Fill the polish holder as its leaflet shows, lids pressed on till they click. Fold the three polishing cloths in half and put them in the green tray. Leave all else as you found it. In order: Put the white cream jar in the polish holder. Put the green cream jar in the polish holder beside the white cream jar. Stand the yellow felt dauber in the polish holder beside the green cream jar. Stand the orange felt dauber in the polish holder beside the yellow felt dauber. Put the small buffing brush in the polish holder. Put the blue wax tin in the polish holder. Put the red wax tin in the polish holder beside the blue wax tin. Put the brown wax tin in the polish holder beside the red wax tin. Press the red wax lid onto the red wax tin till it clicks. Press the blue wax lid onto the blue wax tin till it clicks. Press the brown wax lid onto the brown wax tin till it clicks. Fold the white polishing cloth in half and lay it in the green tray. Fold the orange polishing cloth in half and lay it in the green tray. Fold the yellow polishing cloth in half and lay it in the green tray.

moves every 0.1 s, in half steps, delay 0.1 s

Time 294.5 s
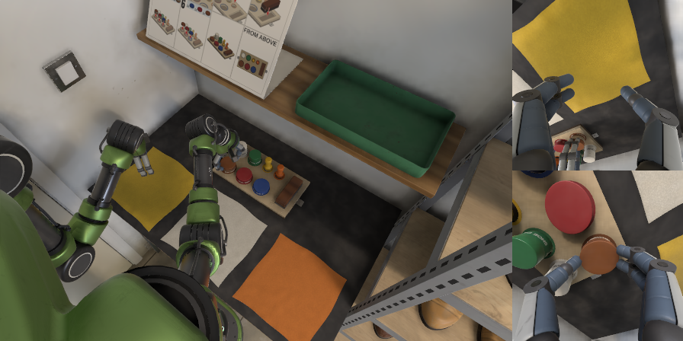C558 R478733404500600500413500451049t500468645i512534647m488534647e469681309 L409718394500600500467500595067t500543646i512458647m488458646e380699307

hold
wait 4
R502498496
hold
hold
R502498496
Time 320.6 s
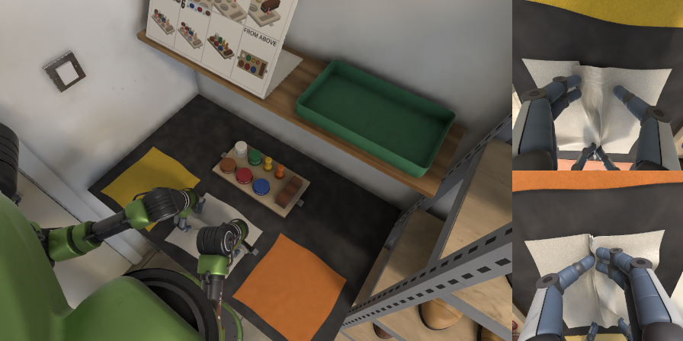C558 R487742328499600499441499419000t500487643i512506644m488503645e473697229 L449740352500600501559499581046t500532645i512469647m488469646e359695309

L495480496
L490486490
L490496485
L489504484
L491514487
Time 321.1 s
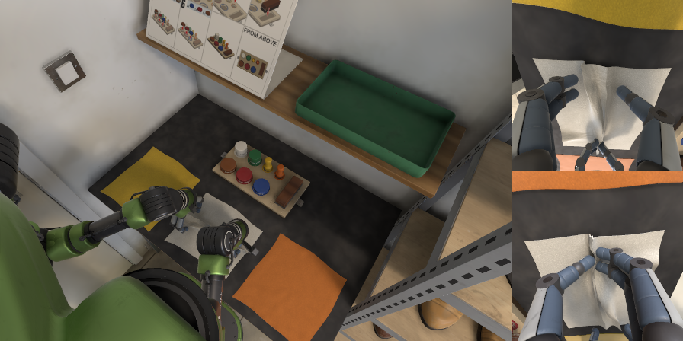C558 R487742328499600499441499419000t500487643i512506644m488503645e473697229 L448737351500600500559500581055t500537645i512464647m488465646e358695309

L494522492
L497524495
L499520498
L500514500
L500510500
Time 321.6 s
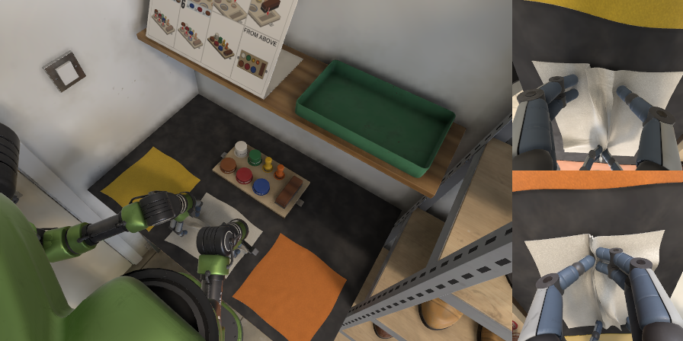C558 R487742328499600499441499419000t500487643i512506644m488503645e473697229 L447741349500600500559500581055t500537645i512464647m488465646e355694309

hold
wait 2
Lt500510500i500491500m500491500
L500506500t500521499i500480500m500483500
Lt500526499i500474499m500480500
L500504500t500523498i500474499m500481500
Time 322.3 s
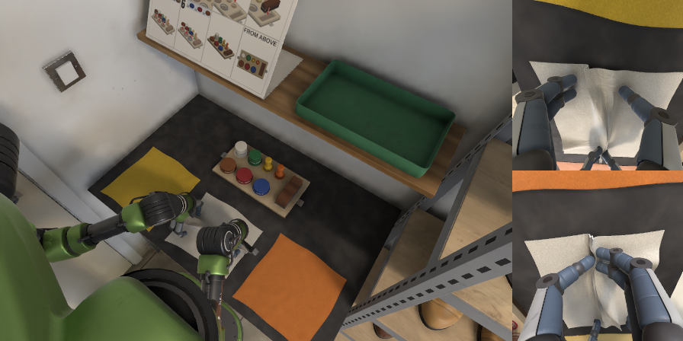C558 R487742328499600499441499419000t500487643i512506644m488503645e473697229 L447742350500600500559500581067t500544646i512461646m488459646e355694309

Lt500506500i500477498m500484499
Lt500496501i500484498m500487499
L497504500t500493501i500501500
L498504501t500495501i500506502m500498500
L501502502t500484501i500517503m500516501
